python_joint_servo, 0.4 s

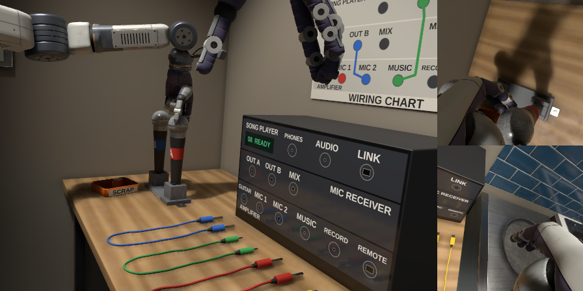R joints 90 14 -69 82 -127 93 -120, 643 -1 350, 0 0 -100, 100 0 0, 96, tips 15 -12 123, 21 106 124, 4 106 125, -13 107 122, -28 104 102. L joints 76 68 -66 61 70 -98 71, 526 601 216, -13 -45 -88, -11 -88 46, 47, tips 15 -15 125, 24 -77 126, 6 -77 125, -10 -41 57, -22 -41 52. Torso joints 749. Camera 583 -385 334, 5 98 -17, 100 -4 6
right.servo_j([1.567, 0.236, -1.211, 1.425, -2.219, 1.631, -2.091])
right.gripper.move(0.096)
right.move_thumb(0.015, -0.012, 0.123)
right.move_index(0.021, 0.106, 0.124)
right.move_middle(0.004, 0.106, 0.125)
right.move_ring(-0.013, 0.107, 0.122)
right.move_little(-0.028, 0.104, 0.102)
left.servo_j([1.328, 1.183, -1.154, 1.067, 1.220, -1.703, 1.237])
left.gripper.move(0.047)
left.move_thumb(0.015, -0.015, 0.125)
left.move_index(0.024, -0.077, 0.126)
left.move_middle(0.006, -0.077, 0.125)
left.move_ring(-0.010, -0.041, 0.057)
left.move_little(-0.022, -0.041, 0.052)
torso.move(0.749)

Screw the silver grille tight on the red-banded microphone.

right.servo_j([1.571, 0.234, -1.210, 1.421, -2.217, 1.633, -2.093])
left.servo_j([1.365, 1.191, -1.215, 1.073, 1.305, -1.547, 0.351])
left.gripper.move(0.031)
left.move_thumb(0.016, -0.039, 0.119)
left.move_index(0.023, -0.065, 0.124)
left.move_middle(0.006, -0.066, 0.122)
left.move_ring(-0.011, -0.043, 0.055)
left.move_little(-0.021, -0.041, 0.051)
torso.move(0.747)
